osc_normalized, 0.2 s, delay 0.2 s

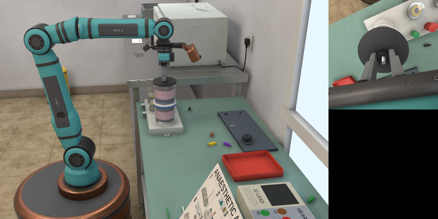R 491 37 264, 0 0 -100, -9 100 0, 25. Base. Camera 685 -1605 849, -11 90 -41, 99 11 -1

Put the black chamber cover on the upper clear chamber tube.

[0.000, 0.000, 0.000, 0.000, 0.000, 0.000, 0.65, 0.000, 0.000, 0.000]
